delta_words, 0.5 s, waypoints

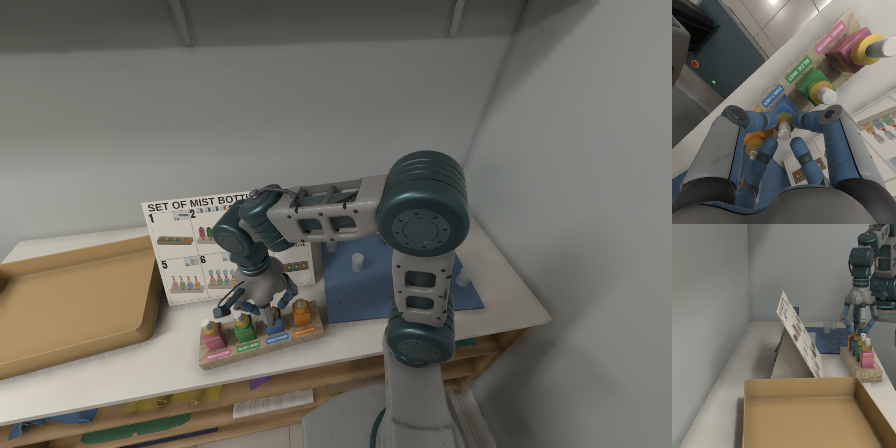R -154 577 319, 1 100 1, -28 0 96, 32, tips 0 -25 157, 26 0 157, 0 26 157, -25 0 157. Base. Camera 717, 0 70 72, 100 0 0

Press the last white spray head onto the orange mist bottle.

R right 38 up 36 away 23 tipaway 3 ccw 3 close 1t500500500i500500500m500500500r500500500 B500500500
